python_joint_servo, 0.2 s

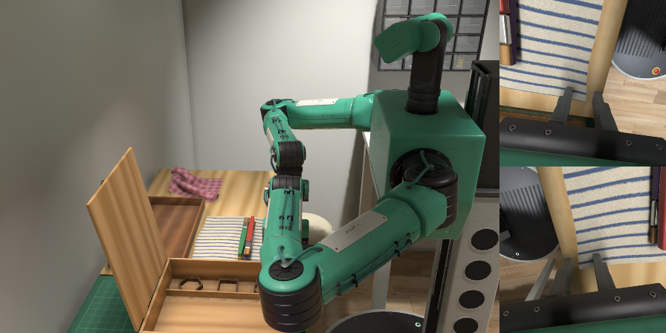R joints 78 28 -87 130 79 -95 12, 374 -53 794, 0 -1 -100, 100 0 0, 30. L joints 83 48 -92 138 81 -89 0, 375 166 800, 1 0 -100, -100 0 -1, 30. Torso joints 494. Base. Camera 340 1185 1575, 10 -89 -44, -99 -10 -2
right.servo_j([1.353, 0.481, -1.521, 2.268, 1.384, -1.661, 0.207])
right.gripper.move(0.030)
left.servo_j([1.452, 0.840, -1.603, 2.406, 1.418, -1.553, -0.005])
left.gripper.move(0.030)
torso.move(0.494)
base.move(0.000, 0.000, 0.000)

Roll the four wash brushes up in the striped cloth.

right.servo_j([1.351, 0.481, -1.523, 2.267, 1.381, -1.660, 0.206])
left.servo_j([1.449, 0.838, -1.605, 2.404, 1.414, -1.551, -0.005])
